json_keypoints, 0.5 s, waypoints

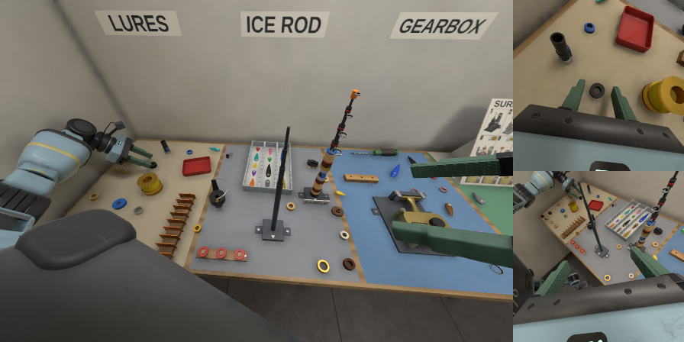R 401 -88 331, 20 75 -63, 97 -25 0, 110. L 475 656 37, 46 -48 -75, -72 -69 0, 49. Base. Head 26 46. Camera 202 35 505, 63 30 -72, 44 -90 0
{"right": {"points": [377.7, -178.2, 406.2, 338.3, -71.3, 331.0, 464.0, -104.4, 330.6]}, "left": {"points": [419.3, 713.1, 126.6, 450.3, 631.8, 37.1, 499.7, 679.3, 37.2]}, "base": [0.0, 0.0, 0.000], "head": [0.452, 0.800]}

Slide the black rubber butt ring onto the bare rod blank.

{"right": {"points": [377.4, -177.7, 406.5, 338.0, -70.8, 331.3, 463.8, -103.9, 330.9]}, "left": {"points": [420.2, 712.4, 105.4, 453.8, 629.0, 18.9, 503.2, 676.6, 19.4]}, "base": [-0.1, 0.3, -0.001], "head": [0.455, 0.793]}
